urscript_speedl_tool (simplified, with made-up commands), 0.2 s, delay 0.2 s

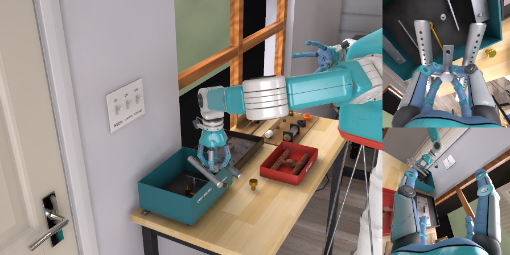R 386 475 1515, -88 7 -46, -47 -9 88, 126, tips 0 -73 123, 72 0 123, 0 72 123, -72 0 123. L 43 678 1177, 0 100 0, 21 0 98, 18, tips 0 15 121, 15 0 122, 0 -17 122, -18 0 122. Base. Camera 824, -2 42 91, 100 4 0

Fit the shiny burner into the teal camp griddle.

right: speedl(in_tool([0.000, 0.000, 0.000, 0.00, 0.00, 0.00]), a=5)
right: rq_move(0)
right: set_thumb([0.000, 0.000, 0.000])
right: set_index([0.000, 0.000, 0.000])
right: set_middle([0.000, 0.000, 0.000])
right: set_ring([0.000, 0.000, 0.000])
left: speedl(in_tool([0.128, -0.013, 0.000, -0.01, -0.02, 1.49]), a=5)
left: rq_move(247)
left: set_thumb([0.000, 0.000, 0.000])
left: set_index([0.000, 0.000, 0.000])
left: set_middle([0.000, 0.000, 0.000])
left: set_ring([0.000, 0.000, 0.000])
set_base([0.000, 0.000, 0.00])
